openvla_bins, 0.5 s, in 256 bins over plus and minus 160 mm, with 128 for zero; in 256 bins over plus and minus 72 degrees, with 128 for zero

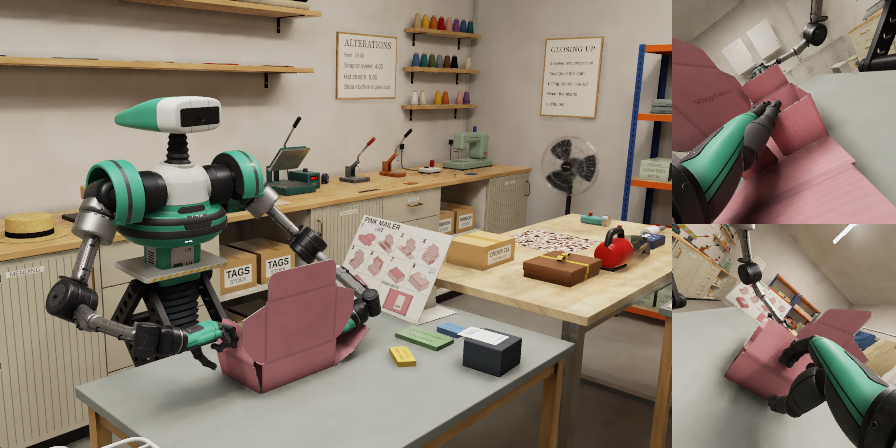R -274 311 1569, 42 70 57, 59 -69 42, 52, tips 15 14 125, 24 80 125, 7 80 125, -10 40 66, -22 40 59. L -64 352 1785, -47 88 -5, 61 37 70, 28, tips 50 -105 74, 27 -144 97, 4 -153 102, -18 -145 98, -41 -129 77. Base. Camera 726, 1 -98 -21

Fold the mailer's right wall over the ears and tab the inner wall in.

159 124 158 117 125 139 138 128 128 128 128 129 128 127 128 128 128 128 128 128 128 128 128 129 128 128 128 128 78 128 128 128 128 128 128 128 128 128 128 130 129 129 131 132 128 128 128
